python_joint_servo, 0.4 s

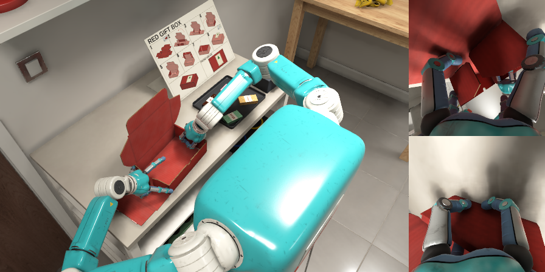R joints 73 45 -86 117 45 -70 -49, 452 -120 897, 46 11 -88, -75 58 -32, 16, tips 0 -22 120, 20 0 119, 0 8 118, -5 0 120. L joints 44 52 -54 110 -89 51 53, 407 95 922, 3 -73 -69, 100 3 0, 126, tips 0 92 111, 41 0 121, 0 -74 124, -84 0 117. Torso joints 483. Base. Camera -148 447 1901, 43 -48 -76, -76 -65 -2
right.servo_j([1.266, 0.788, -1.507, 2.041, 0.787, -1.229, -0.850])
right.gripper.move(0.016)
right.move_thumb(0.000, -0.022, 0.120)
right.move_index(0.020, 0.000, 0.119)
right.move_middle(0.000, 0.008, 0.118)
right.move_ring(-0.005, 0.000, 0.120)
left.servo_j([0.768, 0.910, -0.944, 1.928, -1.553, 0.882, 0.920])
left.gripper.move(0.126)
left.move_thumb(0.000, 0.092, 0.111)
left.move_index(0.041, 0.000, 0.121)
left.move_middle(0.000, -0.074, 0.124)
left.move_ring(-0.084, 0.000, 0.117)
torso.move(0.483)
base.move(0.000, 0.000, 0.000)

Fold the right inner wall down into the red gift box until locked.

right.servo_j([1.253, 0.773, -1.507, 2.088, 0.743, -1.306, -0.753])
right.gripper.move(0.001)
right.move_thumb(0.000, -0.019, 0.119)
right.move_index(0.014, 0.000, 0.117)
right.move_middle(0.000, 0.002, 0.115)
right.move_ring(0.008, 0.000, 0.112)
left.servo_j([0.770, 0.896, -0.944, 1.892, -1.501, 0.912, 0.836])
left.move_thumb(0.000, 0.091, 0.111)
left.move_index(0.051, 0.000, 0.122)
left.move_middle(-0.001, -0.071, 0.126)
